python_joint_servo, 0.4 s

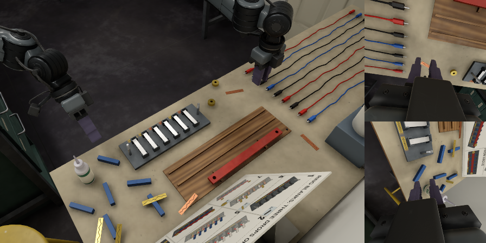R joints -14 51 -62 115 28 -40 -46, 265 -194 99, 56 15 -82, 81 9 57, 22. L joints -17 -4 11 107 32 -89 -35, 309 340 105, 1 0 -100, 15 -99 0, 22. Torso joints 757. Base. Camera 747 -177 710, -53 28 -80, 47 88 0
right.servo_j([-0.239, 0.894, -1.081, 2.010, 0.491, -0.698, -0.811])
right.gripper.move(0.022)
left.servo_j([-0.290, -0.063, 0.189, 1.865, 0.552, -1.559, -0.603])
left.gripper.move(0.022)
torso.move(0.757)
base.move(0.000, 0.000, 0.000)

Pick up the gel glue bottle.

right.servo_j([-0.240, 0.943, -1.204, 1.883, 0.724, -0.374, -1.338])
